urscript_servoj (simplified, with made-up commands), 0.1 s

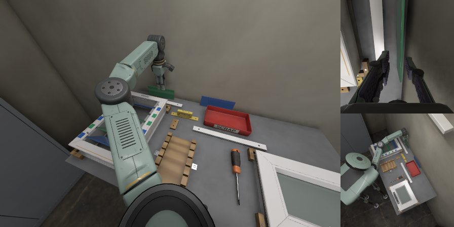R joints -31 106 88 55 76 94 87, 897 1 107, 10 -7 -99, 91 -39 12, 32. Torso joints 575. Base. Head -4 44. Camera 238 -6 488, 72 -5 -70, -7 -100 0
servoj([-0.5329, 1.8574, 1.5380, 0.9682, 1.3309, 1.6320, 1.5133])
rq_move(187)
set_torso([0.575])
set_base([0.000, 0.000, 0.0000])
set_head([-0.0673, 0.7690])

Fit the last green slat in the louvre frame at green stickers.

servoj([-0.5343, 1.8376, 1.5624, 0.9553, 1.3626, 1.6059, 1.5308])
